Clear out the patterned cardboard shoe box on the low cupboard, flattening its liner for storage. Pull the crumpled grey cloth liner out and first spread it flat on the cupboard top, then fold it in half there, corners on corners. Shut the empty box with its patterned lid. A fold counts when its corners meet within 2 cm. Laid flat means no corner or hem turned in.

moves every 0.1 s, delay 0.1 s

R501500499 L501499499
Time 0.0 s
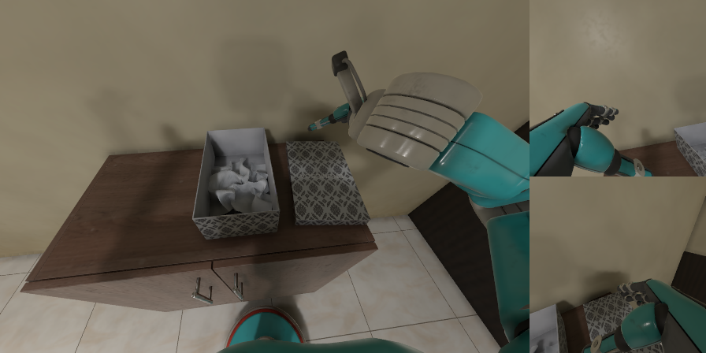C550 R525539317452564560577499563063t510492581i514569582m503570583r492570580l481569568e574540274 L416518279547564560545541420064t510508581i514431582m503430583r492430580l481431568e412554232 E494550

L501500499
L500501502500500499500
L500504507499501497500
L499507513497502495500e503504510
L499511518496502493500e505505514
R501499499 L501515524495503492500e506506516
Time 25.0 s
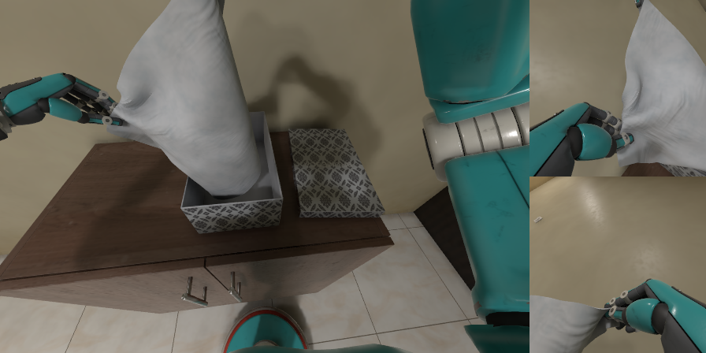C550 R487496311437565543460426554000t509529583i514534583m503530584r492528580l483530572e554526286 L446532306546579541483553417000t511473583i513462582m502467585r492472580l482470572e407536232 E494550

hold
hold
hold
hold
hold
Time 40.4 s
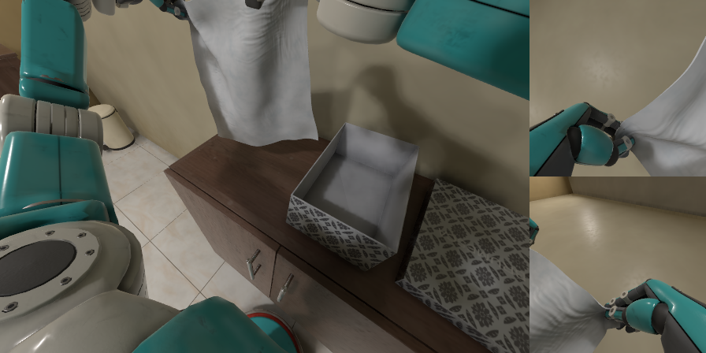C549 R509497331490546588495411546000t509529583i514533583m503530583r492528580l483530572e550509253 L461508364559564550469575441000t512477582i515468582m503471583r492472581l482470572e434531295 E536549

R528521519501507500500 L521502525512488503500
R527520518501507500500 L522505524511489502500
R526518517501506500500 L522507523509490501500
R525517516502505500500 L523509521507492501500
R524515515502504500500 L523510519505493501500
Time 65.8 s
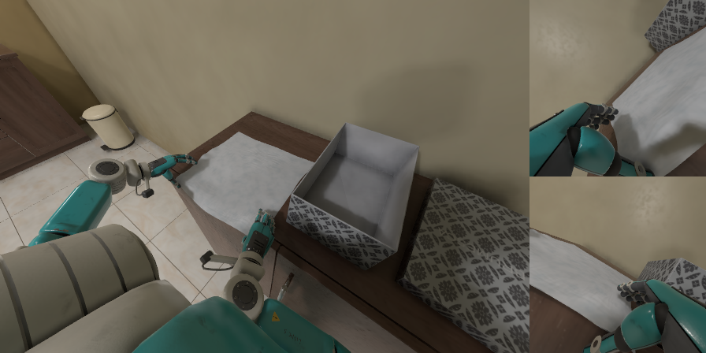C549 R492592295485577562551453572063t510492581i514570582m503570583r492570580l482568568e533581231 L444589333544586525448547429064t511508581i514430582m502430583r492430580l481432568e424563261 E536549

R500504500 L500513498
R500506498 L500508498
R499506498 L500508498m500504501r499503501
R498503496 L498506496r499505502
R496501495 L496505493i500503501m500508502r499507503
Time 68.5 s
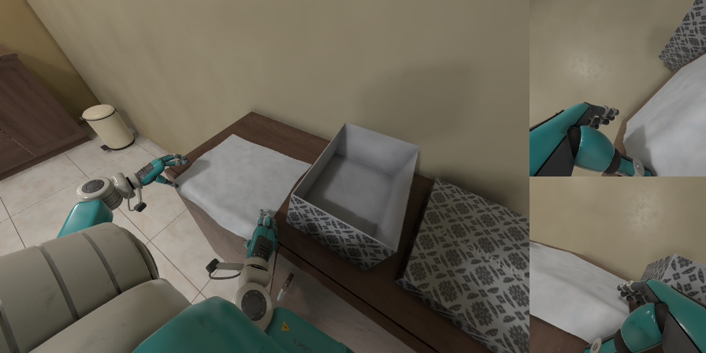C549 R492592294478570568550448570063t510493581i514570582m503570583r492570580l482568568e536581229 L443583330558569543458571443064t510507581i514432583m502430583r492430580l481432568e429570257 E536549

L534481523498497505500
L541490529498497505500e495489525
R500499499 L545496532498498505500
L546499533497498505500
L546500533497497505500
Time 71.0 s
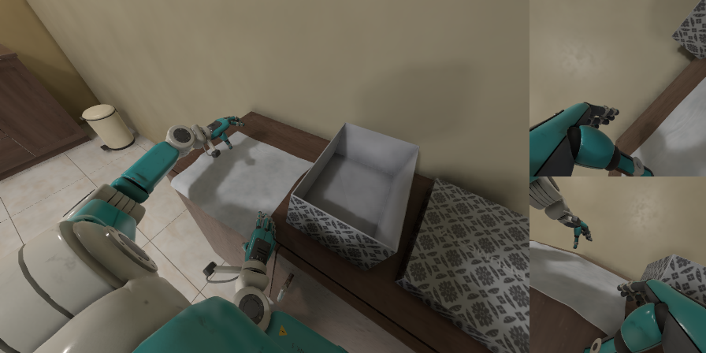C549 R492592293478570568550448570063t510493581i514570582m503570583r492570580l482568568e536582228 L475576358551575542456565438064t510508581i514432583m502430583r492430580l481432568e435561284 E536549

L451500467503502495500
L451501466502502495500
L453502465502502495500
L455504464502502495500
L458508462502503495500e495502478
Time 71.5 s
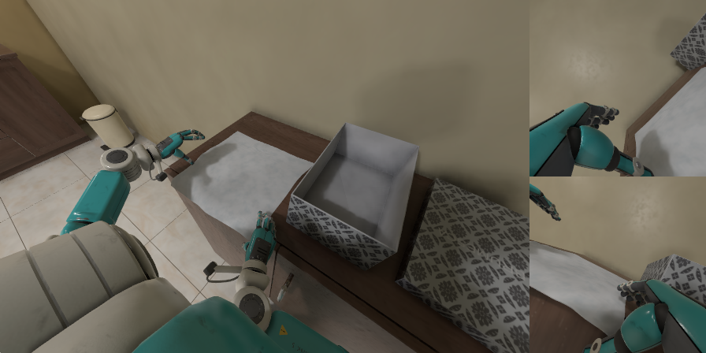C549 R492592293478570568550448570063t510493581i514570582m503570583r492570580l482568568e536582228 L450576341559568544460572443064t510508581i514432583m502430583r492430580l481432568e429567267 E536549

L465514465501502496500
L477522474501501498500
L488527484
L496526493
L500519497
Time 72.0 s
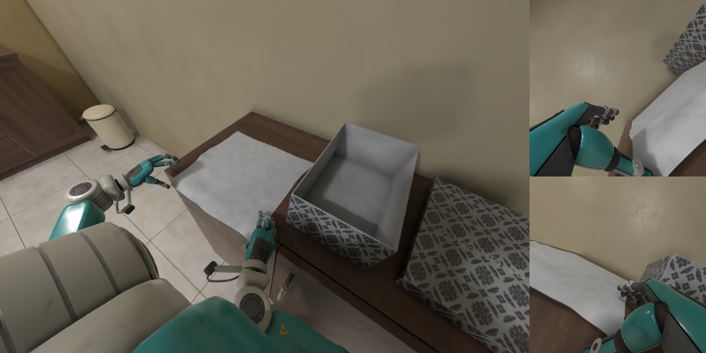C549 R492592293478570568550448570063t510493581i514570582m503570583r492570580l482568568e536582229 L437586328563564544461575446064t510508581i514432583m502430583r492430580l481432568e429569259 E536549

L501509499
hold
hold
hold
R501501498504500497500 L503504500499500500500
R502502499508500495500 L506509501
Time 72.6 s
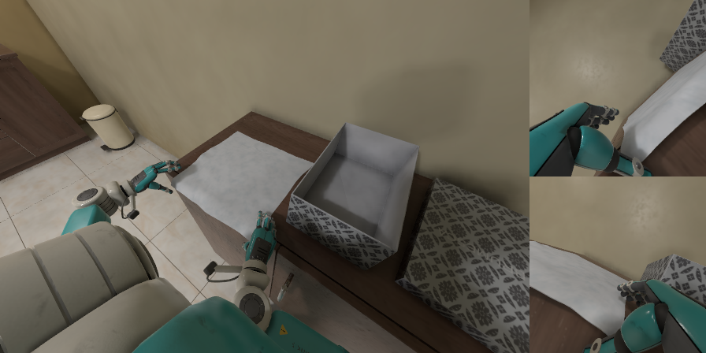C549 R492592293478570568550448570063t510493581i514570582m503570583r492570580l482568568e536582229 L437589328563564544461575446064t510508581i514432583m502430583r492430580l481432568e430570260 E536549

R505502503507500495500 L509507506
R507500507504500497500 L510502510
R505496506 L507496508
R503492503 L504491503
R501487500 L502484500
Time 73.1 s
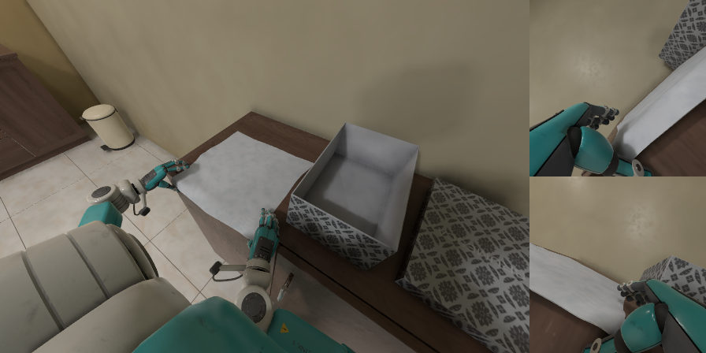C549 R494592295482565574546440565063t510493581i514570582m503570583r492570580l482568568e537581229 L440592332563565543461574445064t510508581i514432583m502430583r492430580l481432568e432571263 E536549

R500484498 L501481499
R500488498 L500486499
hold
hold
hold
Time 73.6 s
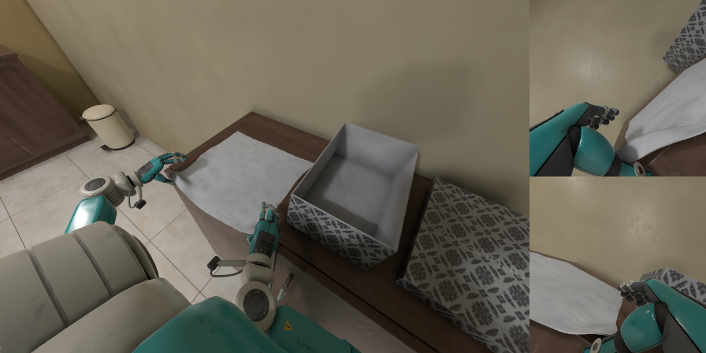C549 R494587296482565574546440565063t510493581i514570582m503570583r492570580l482568568e537581230 L441586332563565543461574445064t510508581i514432583m502430583r492430580l481432568e430570262 E536549

R500498498t500508501i500492501m500495500r500495500l500496502 L500497497500501500500t500491501i500503500m500505500r500505500l500504502
R500496497e502498504 L499494497i500503500
R500495497t500507501m500496500r500495500l500496502 L500494497i500503500m500505500r500505500
R500495498t500506500i500496500m500496500r500495500l500495502 L500495498t500494500i500501499m500505500r500505500
R500496499t500505500i500496500m500495500r500494500l500495502 Lt500495500i500500499m500505500r500505500l500501501
R500497499t500504500i500496500r500495500 L500497499t500494500i500499498m500505500r500505500l500510502
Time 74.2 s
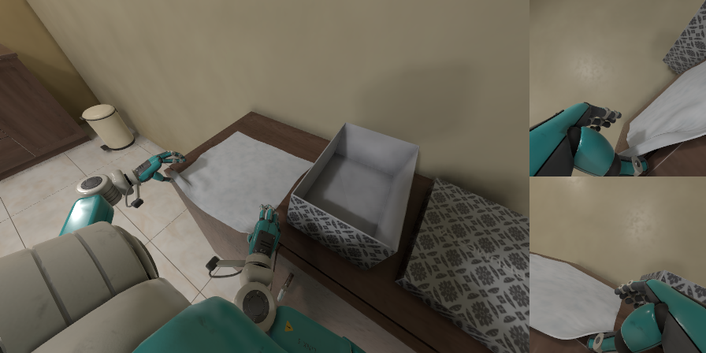C549 R494585295482565574546440565052t510501582i514561583m503564583r492564580l482562571e538581231 L440584332563565543461574445051t510498582i514438584m502437583r492436580l481435570e430570261 E536549

Rt500505500i500496500m500495500r500495500l500495500 L501498499t500494500i500498498m500505500r500505500l500506502
R500499498i500496500m500495500r500495500l500496500 Lt500495500m500505500r500505500
Rt500504500i500496500m500495500r500495500l500497500 L500500498t500496500i500502499m500505500r500505500l500506500
R500500498t500504500i500495500m500495500r500495500l500496500 Lt500496500i500505500m500505500r500505500
R499501497t500504500i500495500m500495500r500495500l500496500 L500501498t500496500i500506500m500505500r500505500
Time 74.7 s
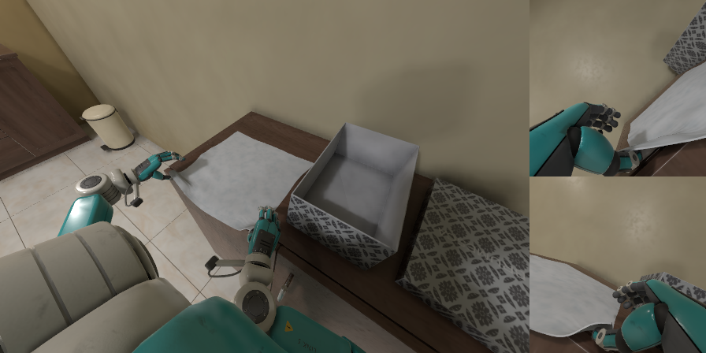C549 R494585295482565574546440565039t510507582i514555583m503557583r492556580l482555572e538580231 L441583332563565543461574445040t510491582i514438583m503444583r492443580l481442572e430569261 E536549

R499501497t500504500i500495500m500495500r500495500 L500502498t500496500i500506500m500505500r500505500l500506500
R499501497t500504500i500495500m500495500r500495500l500496500 L499502497t500497500i500506500m500505500r500505500l500506500
R499501497t500504500i500494500m500495500r500495500l500496500 L499501497t500496500i500505500m500505500r500505500l501506500
R499501497t500504500i500494500m500494500r500495500l500496500 L499501497t500496500i500505500m500505500r500505500l501505500
R499501497t500505500i500494500m500494500r500495500l500495500 L499502497t500496500i500505500m500505500r500505500l500505500
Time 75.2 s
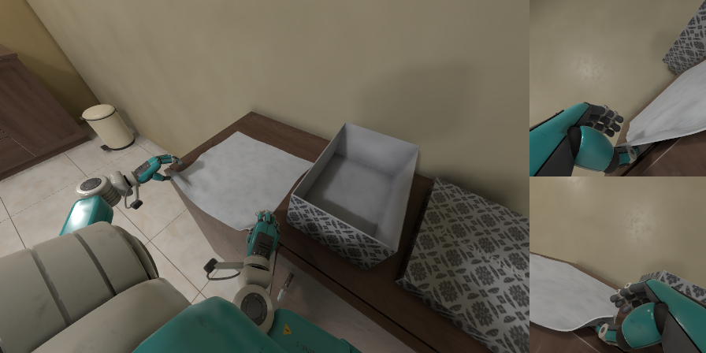C549 R493585294482565574546440565024t510514582i514547583m503549583r492548580l482548572e537581230 L440585331563565543461574445025t510485582i514448583m503452583r492452580l482454572e430570261 E536549

R498502496t500505500i500494500m500494500r500495500l500495500 L499502497t500496500i500504500m500505500r500505500l500505500
R498502496t500505500i500494500m500494500r500495500l500495500 L499501497t500496500i500504500m500505500r500505500l500505500
R499502497t500505500i500494500m500494500r500495500l500494500 L499501496t500496500i500504500m500505500r500505500l500505500
R499501497t500505500i500494500m500494500r500495500l500494500 L500501496t500495500i500504500m500505500r500505500l500505500
R499501496t500505500i500494499m500494500r500495500l500494500 L500501497t500495500i500504500m500505500r500505500l500505500
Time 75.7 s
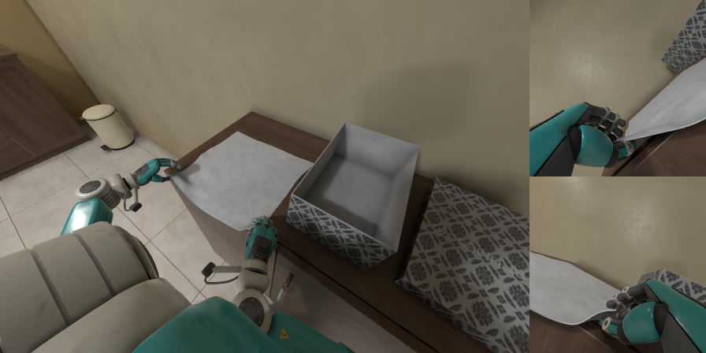C549 R493587293482565574546440565008t510521582i514538583m503539583r492540580l482541572e537581229 L439586330563565543461574445012t510479582i514454583m503460583r492460580l482462572e430570261 E536549

R499501497t500506499i500493498m500494499r500495500l500494500 L499501497t500495500i500504500m500505500r500505500l500505500
R499501498t500506500i500494498m500494499r500495500l501494500 L499501498t500495500i500504500m500505500r500505500l501505500
Rm500494499r500495500l501495500 Lt500495500i500505500m500506500r500505500
Rt501508499r500495500 Lt500494499i500505500m500506499r500505500
Rt501509499r500496500 Lt500494499i500505500r500505500
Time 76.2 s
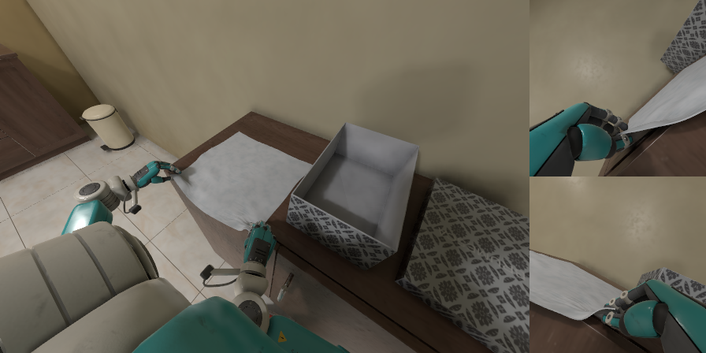C549 R492587292482565574546440565000t509524583i515532583m503532584r492533580l482532573e536582229 L439587330563565543461574445000t510474583i514461583m502467584r492467581l482469572e430570260 E536549

Ri499495498m500497498 Lt500494499i500505500
Rt502516495i498491496m500494497 Li500506499
Rt503523491i497488494m501492496 Lt499495499i500507498
Rt503524490i497488494m502491496 Lt500493498i500505498
Lt500486495i499507497m501505497
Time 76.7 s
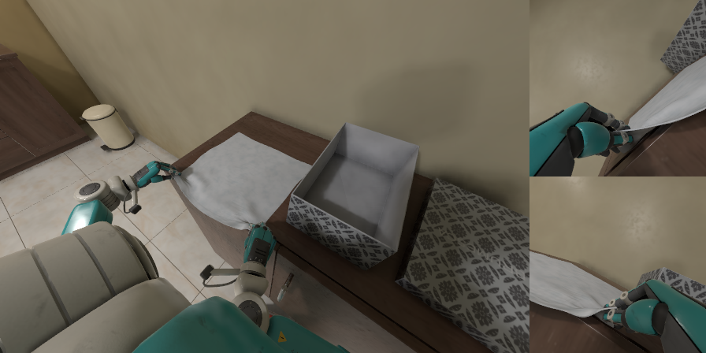C549 R492587292482565574546440565000t509527583i515531582m501531583r492529580l482530572e536582229 L439587330563565543461574445000t511474583i514464584m502468584r492472581l482470572e430570261 E536549

Lt501479492i498510496m502507497
Lt502476489i498513495m502508496
hold
hold
hold
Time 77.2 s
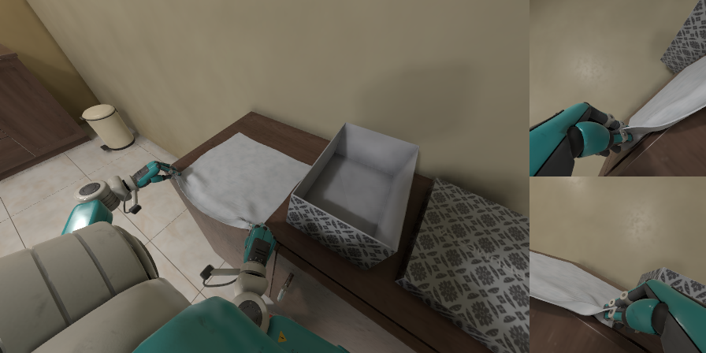C549 R492587292482565574546440565000t509528583i515531582m502529584r492529580l482530572e536582229 L439587330563565543461574445000t511472583i515465584m502469584r492472581l482470572e430570260 E536549

hold
hold
hold
R498484506496501502500 L497484506496499504500
R495469513492501504500 L495469513491499508500e481477507
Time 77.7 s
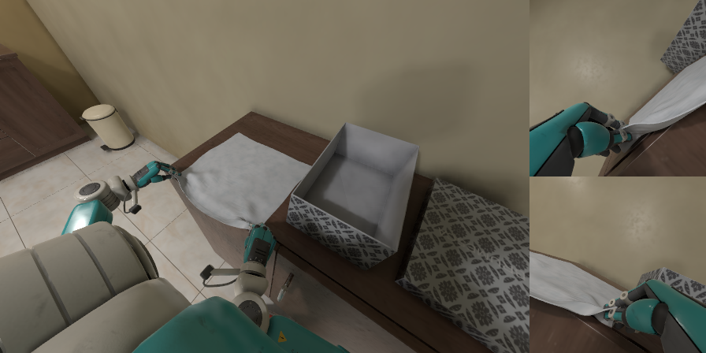C549 R492587293482566573547440565000t509528583i515531582m502529584r492529580l482530572e536582229 L439586330563565542461574445000t511471583i515464584m502470584r492472581l482470572e430570261 E536549

R494463515490501505500 L494463516489499509500e478469511
R494462514490501504500e485484528 L494462516490499509500
R495461513490502504500e488477534 L495461514490498510500
R496461511489502504500e490472536 L497460512490498510500
R497461509490501504500e492469534 L498460509491499510500
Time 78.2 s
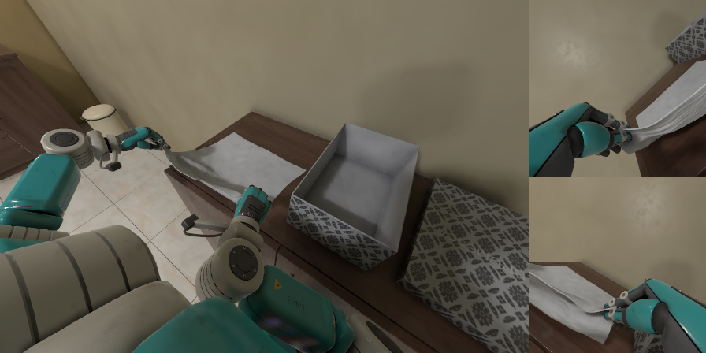C549 R489570300479575562552455573000t509529583i515531582m502529584r492529580l482530572e530575241 L435570338551581531452556433000t511471583i515464584m502470584r492472581l482470572e421556266 E536549

R498460507492501503500e501459535 L499460507491499509500
R500459505494500503500e513445537 L501459505492498509500
R502461502496500502500e517441531 L503461503494498508500
R502476500e511461517 L503475500496499505500
R500490498
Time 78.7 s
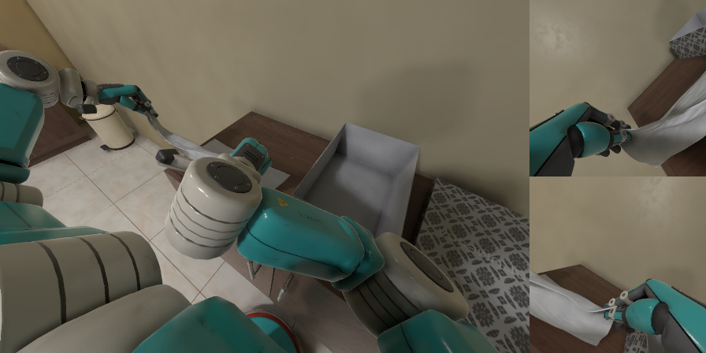C549 R488548303475582551555468577000t509529583i515532582m502529584r492529580l482530572e533552259 L435548342535592518446535424000t511471583i515464584m502470584r492472581l482470572e418541273 E536549

hold
hold
hold
R501500499
hold
hold
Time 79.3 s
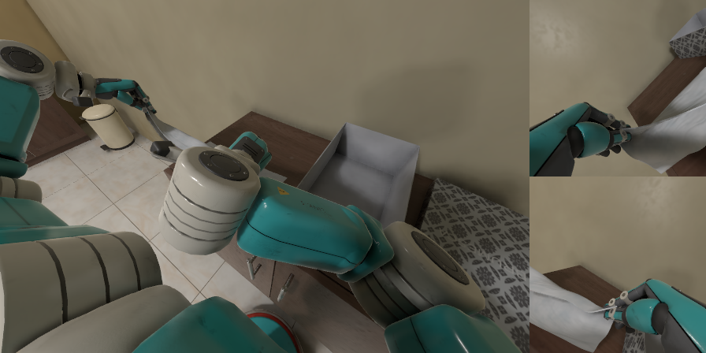C549 R488547303475582551555469577000t509529583i515532582m502529584r492529580l482530572e533548260 L435547342534592517446534423000t511471583i515464584m502470584r492472581l482470572e419540274 E536549

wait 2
R503491494e503492502 L503494494
R506486490e507486503 L506493490
R505502491500501499500e510489502 L505507491499500501500
R503525494499501497500e511495500 L503524495
R502539497499502495500e509498499 L501535498498500502500
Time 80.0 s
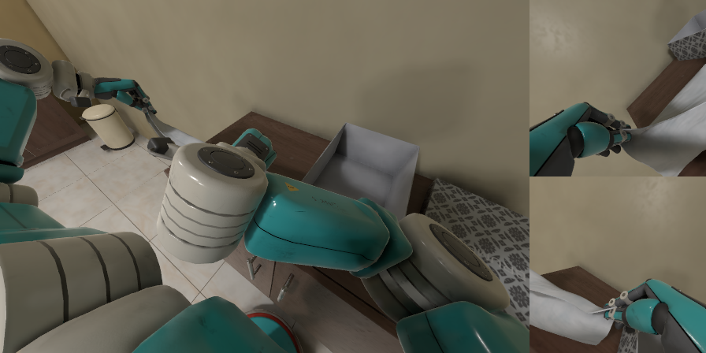C549 R490546301476582551555468577000t509529583i515532582m502529584r492529580l482530572e536544261 L436548339533593517445534423000t511471583i515464584m502470584r492472581l482470572e418541272 E536549

R504542500500503494500e505503498 L503537501497500503500
R511535510500503493500 L511530511495500504500
R518526521500503491500 L519523523495500504500
R521522528499503491500e502509497 L522520529495501504500
R521522528499503491500e498515496 L521521528495501503500
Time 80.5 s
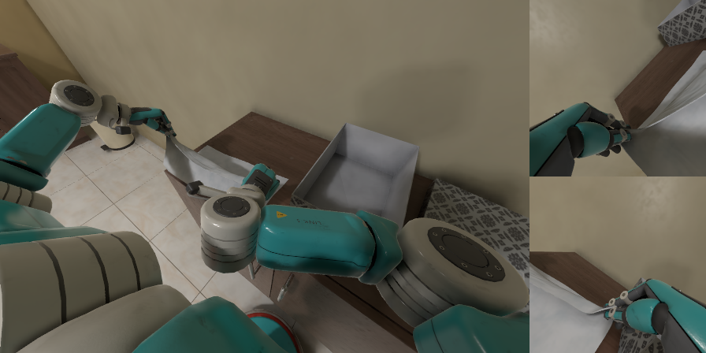C549 R495565306488585552554462575000t509529583i515532583m502529584r492529580l482530572e540546260 L441565344529595510444526421000t511470583i515464584m502470584r492472581l482470572e420542275 E536549

R519524525500503491500e494518495 L519523525495500503500
R516523521500503491500e491517495 L516521521495499504500
R510514512e492511497 L509513512
R504505503500501498500
L501499496501500500500
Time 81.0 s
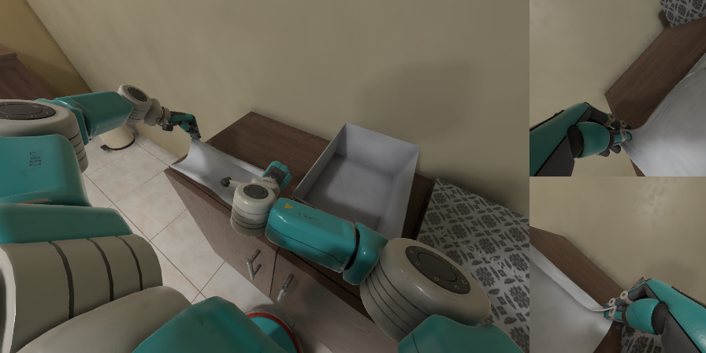C549 R503576318502586551552456573000t509529583i515532583m502530584r492529580l482530572e538553257 L449575357523597502442515420000t511470583i515464584m502470584r492472581l482470572e431530292 E536549

hold
L501498496
hold
R503504503501500499500 L503503498500497503500
R508513510503501496500e492511496 L504512500502493507500
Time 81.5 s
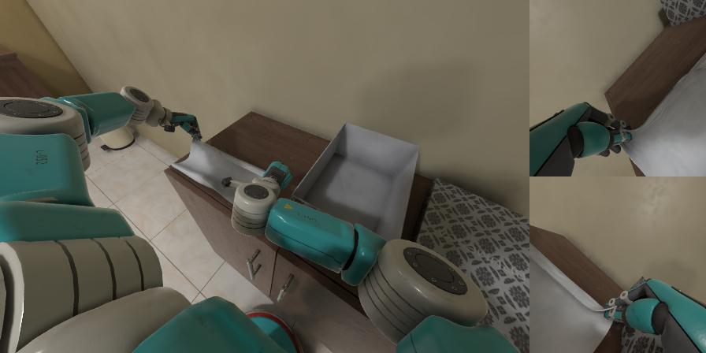C549 R503576318503586551552455572000t509529583i515532583m502530584r492529580l482530572e538553257 L449576357523597503442516420000t511470583i515464584m502470584r492472581l482470572e431530292 E536549

R511519515504501494500e488516494 L506518501504491509500
R511521515504501494500e485512496 L506520502504490510500
R510518513503501495500e486505498 L506518502503492508500
R508514509502501497500e488503499 L505513501502495505500
R505509505e491502499 L503508500501497503500
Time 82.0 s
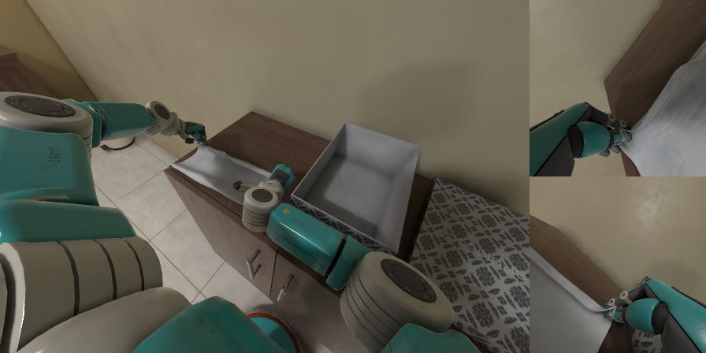C549 R508585326511583555549447569000t509529583i515532583m502530584r492529580l482530572e533558255 L451585360508599510452512413000t511470583i515464584m502471583r492472581l482470572e433530294 E536549

hold
hold
hold
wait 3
R501499497
hold
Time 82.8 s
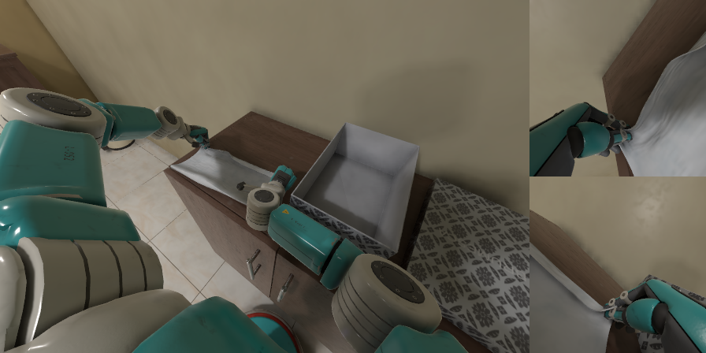C549 R509587328512582556549446568000t509530583i515532583m502530584r492529580l482530572e531559255 L452588361505599510454512412000t511471583i515464584m502471583r492472581l482470572e434530295 E536549

hold
R501498498
hold
R501499498t503520491i497488494m502494496l499501500 Lt502479490r500499500
Rt502509496i499497498m501502499r498508502l497507502 Lt500490496i498504498m500496500r498492502l497493502
Rt500487501i500515502m499517501r497523502l496520502 Lt499511501i499487501m499481502r497477502l496481502
